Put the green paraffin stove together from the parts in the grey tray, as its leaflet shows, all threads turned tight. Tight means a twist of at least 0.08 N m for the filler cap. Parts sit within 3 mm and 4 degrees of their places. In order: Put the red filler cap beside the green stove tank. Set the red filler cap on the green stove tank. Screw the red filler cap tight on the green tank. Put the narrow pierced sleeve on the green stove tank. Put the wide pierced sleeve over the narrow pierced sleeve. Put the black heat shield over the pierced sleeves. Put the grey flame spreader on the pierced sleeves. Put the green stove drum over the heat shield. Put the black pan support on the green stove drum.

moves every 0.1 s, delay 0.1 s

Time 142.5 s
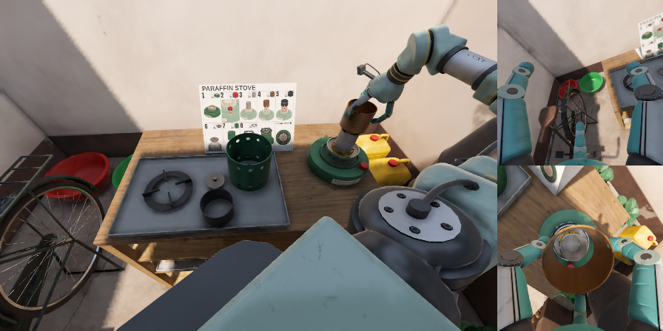C549 R597597398489594532594500533091t500444647i546527647m457525646e619545310 L368530271477535591596495526142t500582647i571459647m429459647e372549160 E462549

R501529498499500500500
R500536499
R500540499
R500539499
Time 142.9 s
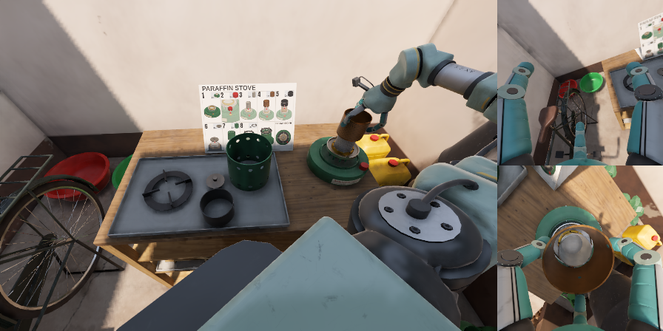C549 R597612398489594531594500533091t500444647i546527647m457525646e619546311 L368530271477535591596495526142t500582647i571459647m429459647e371549160 E462549

R501533498
R500526498
R500518498
R499513498
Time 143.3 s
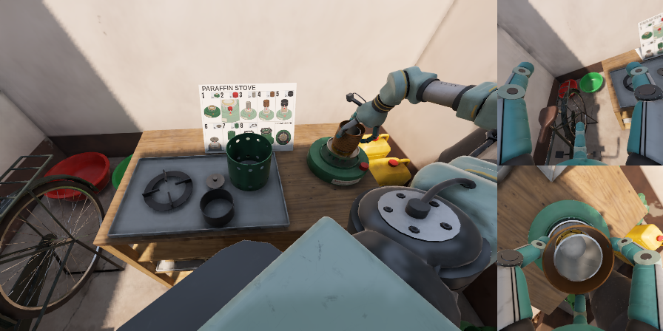C549 R597621398489594531594500533091t500444647i546527647m457525646e618547312 L368530271477535591596495526142t500582647i571459647m429459647e371549160 E462549

R500509499
R500506499e499505503
R500504499
R500503498
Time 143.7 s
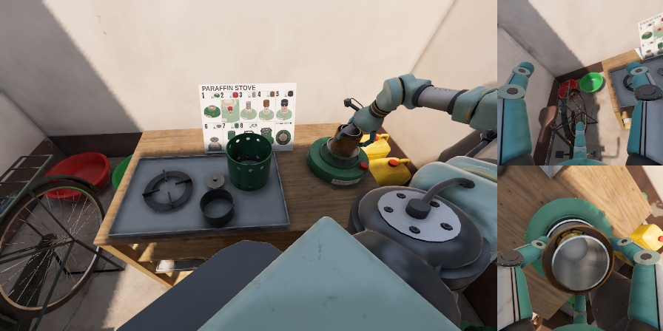C549 R597625398489594531594500533091t500444647i546527647m457525646e618549313 L368530271477535591596495526142t500582647i571459647m429459647e372549160 E462549

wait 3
R500498499t500513499i484489498m516489497
R500497499t500504500i495496500m506496500
Rt500499500i501500500m499500500
Rt500498500i502501500m498501500
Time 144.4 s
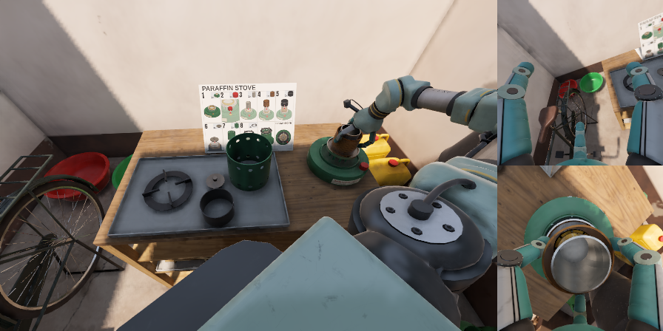C549 R597625398489594531594500533092t500443646i547527647m456525647e618549313 L368530271477535591596495526142t500582647i571459647m429459647e371549160 E462549

Rt500497500i502502500m497502500
Rt500496500i503502500m497502500
Rt500491500i509505500m489507500
Rt500495500i508504500m490506500
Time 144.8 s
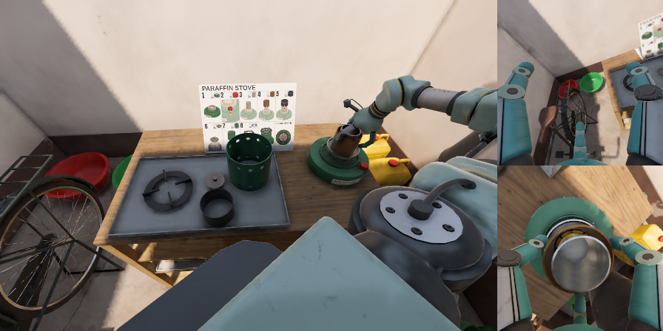C549 R597625398489594531594500533104t500437647i551530647m451528647e618549313 L368530271477535591596495526142t500582647i571459647m429459647e372549160 E462549

Ri505503500
hold
hold
R500485499
R499472498t500492500i508505500m492504500
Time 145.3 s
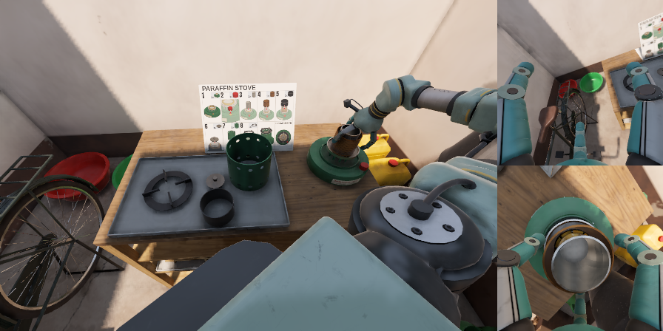C549 R597624398489594531594500533114t500435647i556532647m444533647e618549313 L368530271477535591596495526142t500582647i571459647m429459647e371549160 E462549

R494459495500499500500t500486501i515509500m485508500
R486457491499497500500t500489501
R472460485498495500500t500492500
R459468479498493500500t500496499e501497498
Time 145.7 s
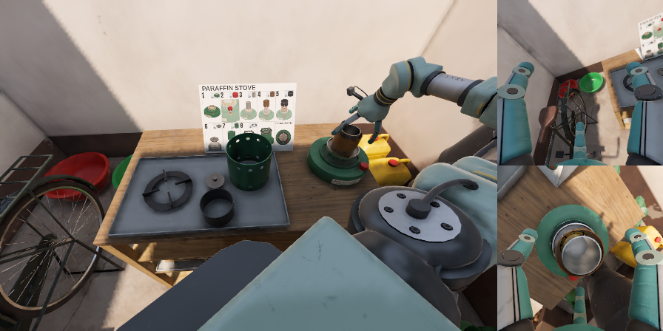C549 R593610395488595530593500536142t500421647i571541647m429541647e619545310 L368530271477535591596495526142t500582647i571459647m429459647e371549160 E462549

R450476475498492500500
R446481474498492500500
R445486472497493500500
R444490472497493500500
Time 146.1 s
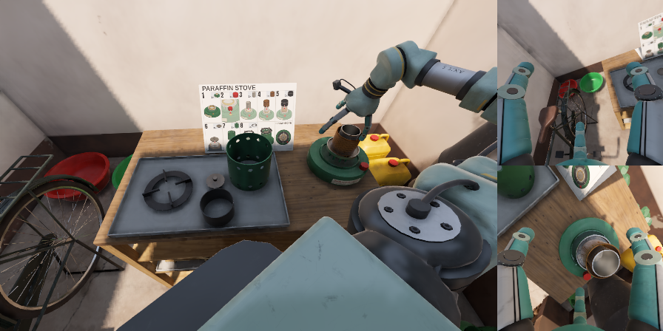C549 R574602386486595526589501545142t500418646i571541647m429541647e619545311 L368530271477535591596495526142t500582647i571459647m429459647e372549160 E462549

R444493472497492501500e492505515
R444495472498492501500e490507518
R444496472498492501500e488509521
R444497472498492501500
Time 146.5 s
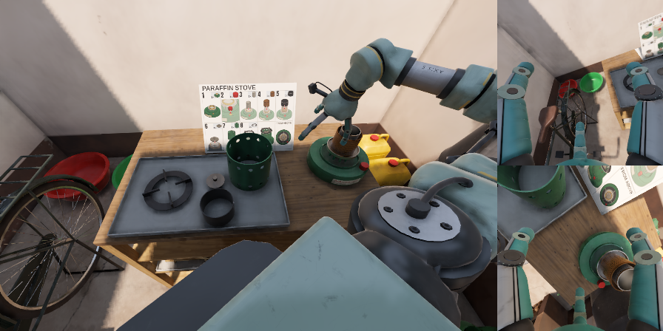C549 R553601376483596522585502553142t500418646i571541647m429541647e616546316 L368530271477535591596495526142t500582647i571459647m429459647e372549160 E462549

R445499472497492501500
R445501471497492502500
R445503472498493502500
R445505472498493502500
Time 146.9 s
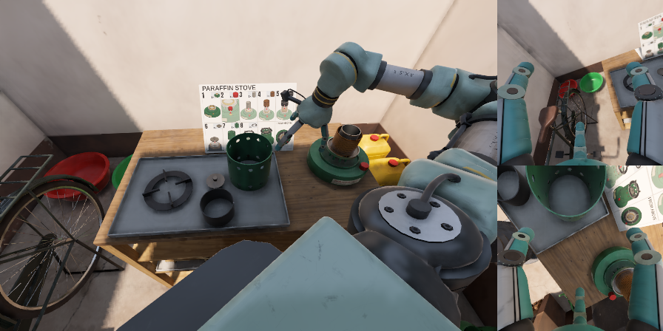C549 R530602365480596517579506562142t500418646i571541647m429541647e609550327 L368530271477535591596495526142t500582647i571459647m429459647e372549160 E462549

R444507472498492501500
R445508472498492501500
R445510472498492501500e457514536
R446512473498492502500e454513533
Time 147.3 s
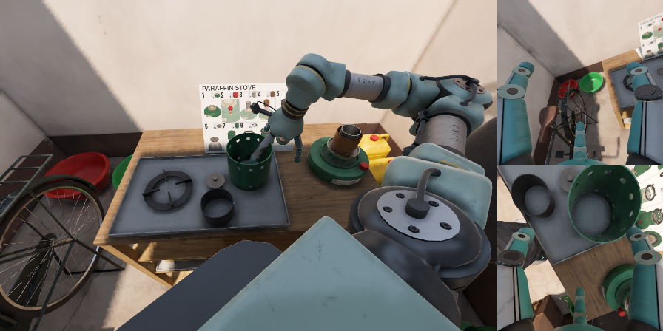C549 R512605356478597513573508568142t500418646i571541647m429541647e595555340 L368530271477535591596495526142t500582647i571459647m429459647e372549160 E462549

R446514473499492502500
R447518473499492502500
R449521473499492502500
R451525475498492502500
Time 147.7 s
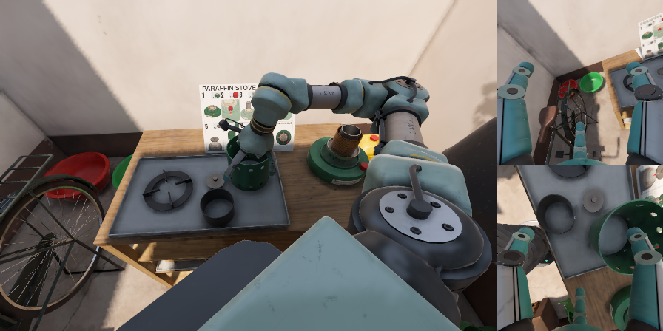C549 R493611346475596509565510575142t500418646i571541647m429541647e577561350 L368530270477535591596495527142t500582647i571459647m429459647e372549160 E462549

R454531477498493502500
R458535479499493503500
R467538483499493503500
R477538487499494502500
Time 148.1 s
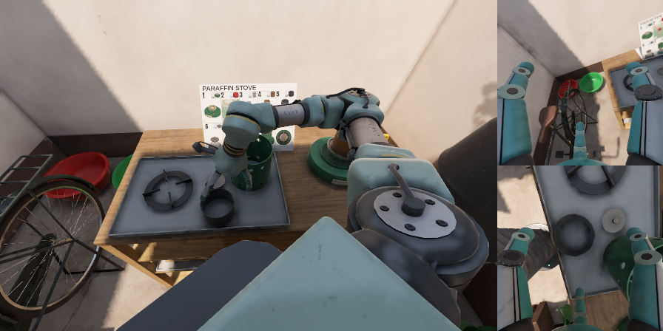C549 R476626338471596504557514581142t500418646i571541647m429541647e561571354 L369530270477535591596495526142t500582647i571459647m429459647e373549159 E462549

R487535492499495502500
R494529496500496502500
R499518499
hold
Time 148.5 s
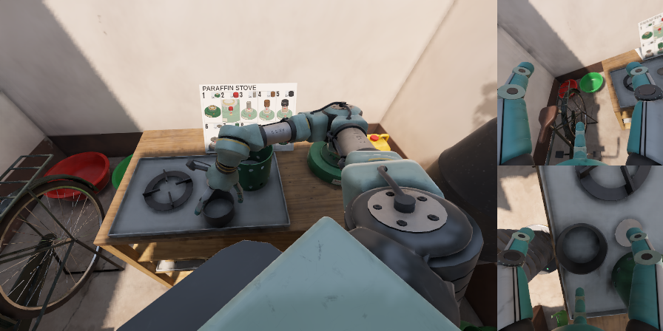C549 R473635336470595502553515583142t500418646i571541647m429541647e559578353 L369530270477535591596495526142t500582647i571459647m429459647e372549159 E462549

hold
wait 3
R502499500
hold
R502499500
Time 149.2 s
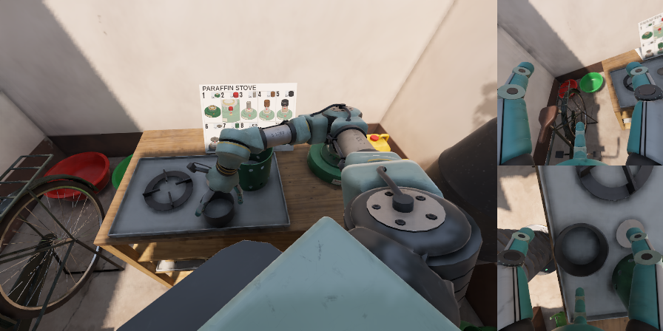C549 R473636336470595503553515583142t500418646i571541647m429541647e559578353 L369530270477535591596495526142t500582647i571459647m429459647e372549159 E462549

hold
hold
R501506501t500506500i495497500m505498500
R501515502499500500500
R502524502t500505500m504498500
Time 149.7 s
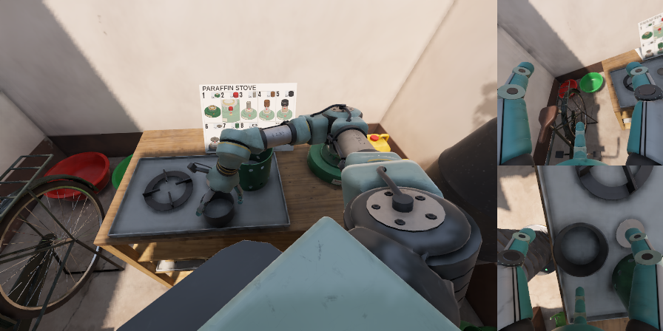C549 R473638337470595502553515583139t500423647i567539647m433539647e559579352 L369530270477535591596495526142t500582647i571459647m429459647e372549159 E462549

R502528501t500503500i497498500m504498500
R502526501t500503500i497498500m504498500
R501522500i497498500m503498500
R501516500t500503500i497498500m503498500
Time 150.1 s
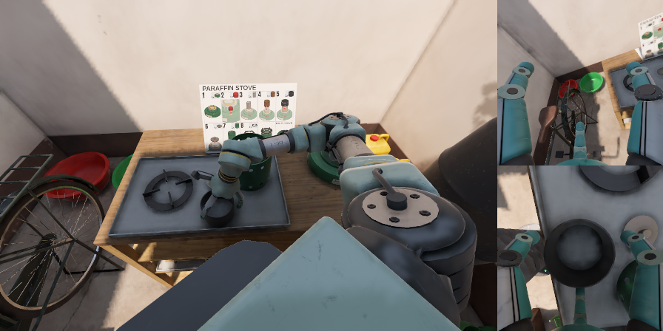C549 R473649338470595501553516583129t500427647i563536647m438536647e560584350 L369530270477535591596495526142t500582647i571459647m429459647e372549159 E462549

R501511499t500503500i497498500m503498500
R501505499t500503500i497498500m503498500
Rt500503500i497498500m503498500
Rt500503500i497498500m503498500
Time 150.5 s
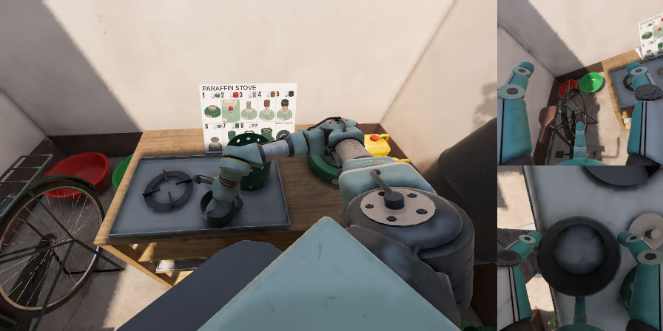C549 R473651337470595502553516583119t500432647i558534647m442533647e560586350 L369530270477535591596495526142t500582647i571459647m429459647e372549159 E462549

Rt500503500i497498500m503498500
R501499500t500498500i497498500m503498500
Ri501501500m504498500
Rt500503500i497498500
Rt500512501i487493501m512493501
Rt500519501i478487500m521488500
Rt500519501i476486500m524486500
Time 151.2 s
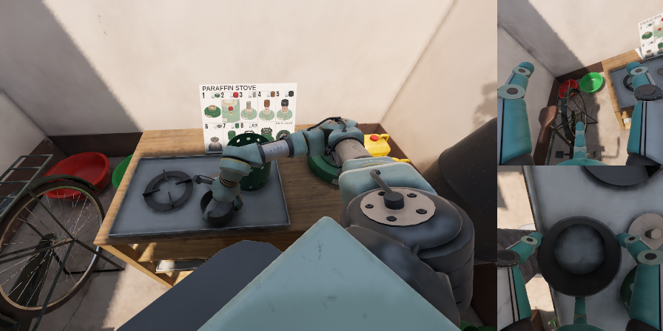C549 R473651338470595502553516583115t500433647i557533647m445532647e560586350 L369530270477535591596495526142t500582647i571459647m429459647e372549159 E462549

hold
R501497499
R501485499500501500500
R501471500500503500500
R502457501500506500500
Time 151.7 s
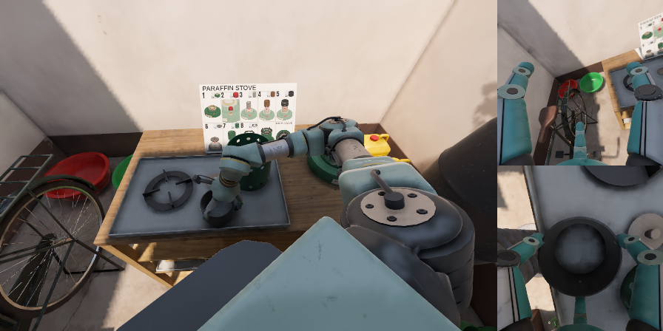C549 R473648337470595502554515583114t500434647i556533647m446532647e559584351 L369530270477535591596495526142t500582647i571459647m429459647e372549159 E462549

R504449501500508500500
R507442502500510500500
R511438504500511500500
R516437506500512500500
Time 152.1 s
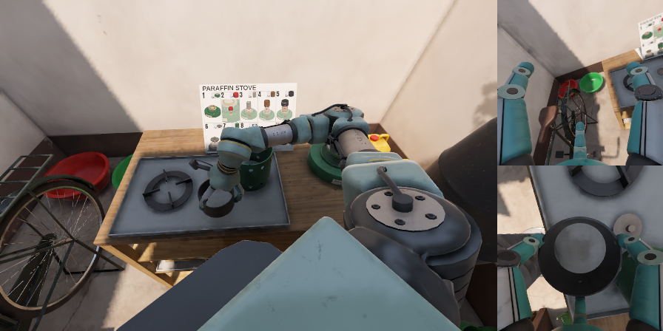C549 R475630338470595505562515577113t500434647i556533647m446531647e560574354 L369530270477534591596495526142t500582647i571459647m429459647e372549159 E462549

R520438508500512500500
R526441511500513500500
R531444513500513500500
R537449516500512500500
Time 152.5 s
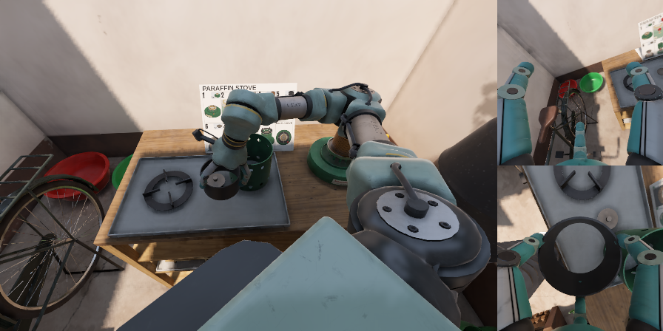C549 R482608342471595510574515566113t500434647i556533647m446531647e567561354 L369530270477534591596495526142t500582647i571459647m429459647e372549159 E462549

R541453518500512500500
R546459521500512500500i476486500m523488499
R549463522500513500500
R552470524500512500500
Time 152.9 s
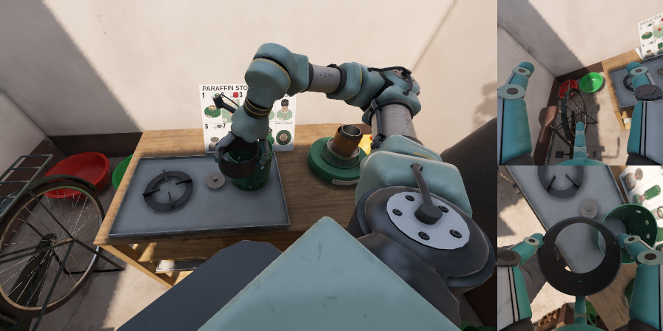C549 R497592349473595514583515554113t500434647i556533647m446532647e583553348 L369530270477534591596495526142t500582647i571459647m429459647e372549159 E462549

R554475525500512500500
R556481526500512500500
R557485526500513499500
R558490526500513499500
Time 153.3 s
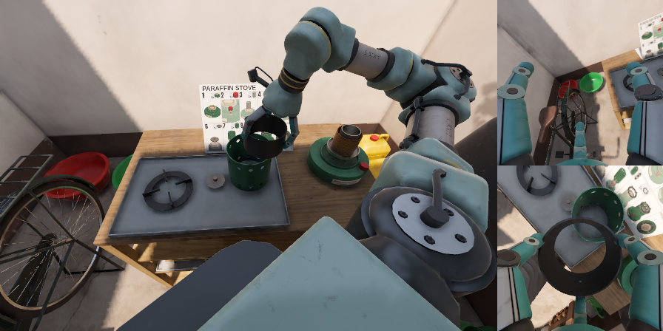C549 R516583359475595518590516540113t500434647i556533647m446532647e599549337 L368530270477534591596495526142t500582647i571459647m429459647e372549159 E462549

R558493526500513499500
R559497526500512500500
R558499527501512500500
R558502527501512500500
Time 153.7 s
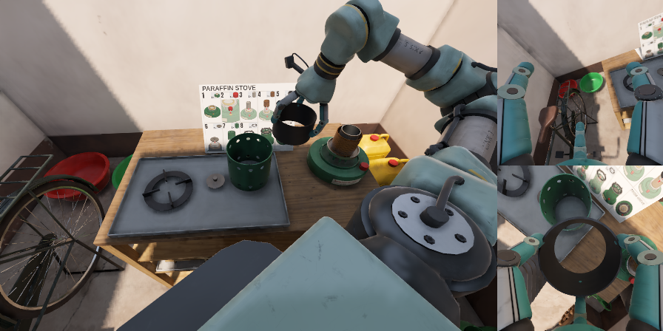C549 R538581369478595521595516525113t500434647i556533647m446532647e611548324 L368530270477535591596495526142t500582647i571459647m429459647e372549160 E462549

R558504527501513499500
R558507526500513499500e515500479
R558510526500513499500
R557512526500512500500
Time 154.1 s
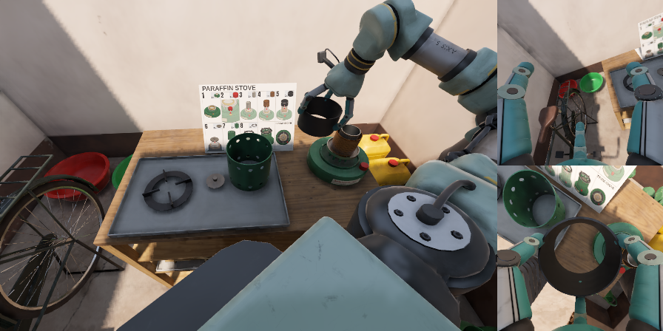C549 R559584379482595524598516510113t500434647i556533647m446532647e616548316 L368530271477535591596495526142t500582647i571459647m429459647e372549160 E462549

R556513525501512500500
R556515524501512500500
R554517523501512499500
R549518522500512499500e500504501
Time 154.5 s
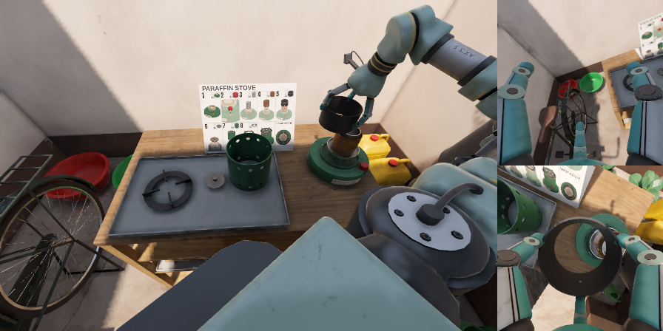C549 R582590390487595527598516493113t500434647i556533647m446532647e619547311 L368530271477535591596495526142t500582647i571459647m429459647e372549160 E462549

R542518519500510499500
R532517515501508500500
R524515510501506500500
R514510504
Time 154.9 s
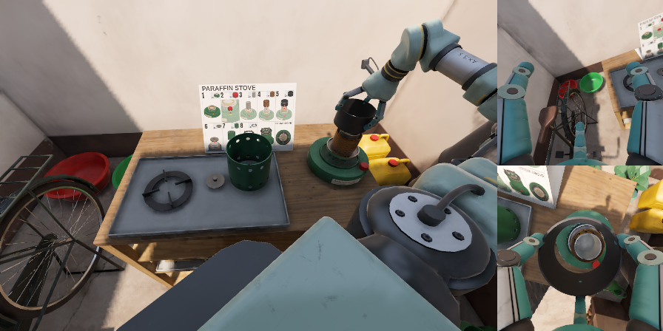C549 R594597396490595528597516483113t500434647i556533647m446532647e618548312 L368530271477535591596495526142t500582647i571459647m429459647e371549160 E462549

R506503501500502499500
hold
hold
hold
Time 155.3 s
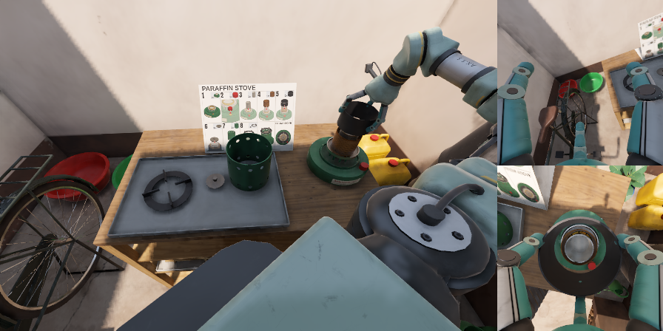C549 R597599398491596528597515480113t500434647i556533647m446532647e618548313 L368530271477535591596495526142t500582647i571459647m429459647e371549160 E462549

Rm523489499
hold
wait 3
R499497497
hold
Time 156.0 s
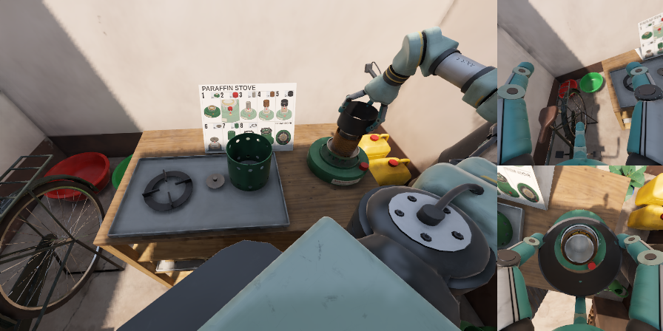C549 R597599398491596528597515480113t500434647i556533647m446532647e618548312 L368530271477535591596495526142t500582647i571459647m429459647e371549160 E462549

R499498497
hold
hold
hold
R499506498499500500500
